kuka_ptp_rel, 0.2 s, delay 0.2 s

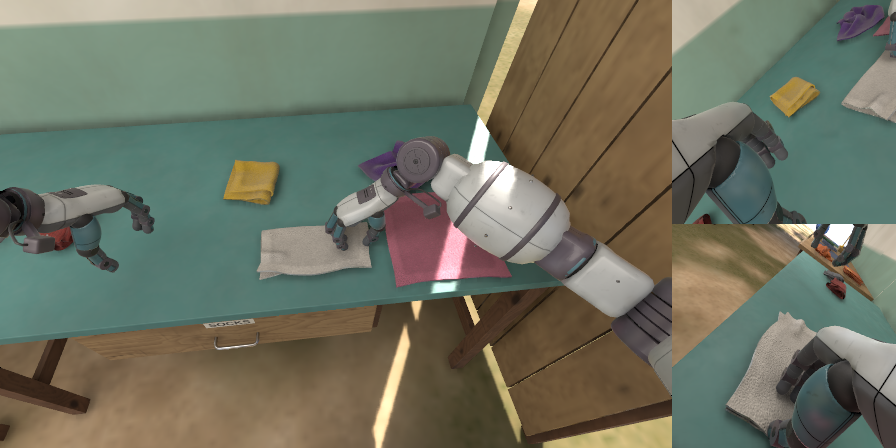R joints 57 40 -47 101 80 -72 -49, 623 -98 825, 1 2 -100, 1 100 2, 34, tips 21 31 153, 30 85 154, 6 85 154. L joints 33 74 -21 125 60 -57 21, 576 346 944, 0 0 -100, -92 39 0, 71, tips 21 -13 153, 30 -104 155, 6 -104 155. Torso joints 492. Base. Head -6 52. Camera 183 -8 1451, 62 -6 -78, -10 -99 0

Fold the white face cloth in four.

R: PTP_REL {A1 -0.02, A2 -0.16, A3 -0.11, A4 0.12, A5 -0.22, A6 0.06, A7 0.25}
R: GRIP(22.5)
R: SET_thumb({thumb_x -0.1, thumb_y 1.3, thumb_z 0.1})
R: SET_index({index_x 0.0, index_y -2.2, index_z 0.1})
R: SET_middle({middle_x 0.0, middle_y -1.8, middle_z 0.0})
L: GRIP(70.8)
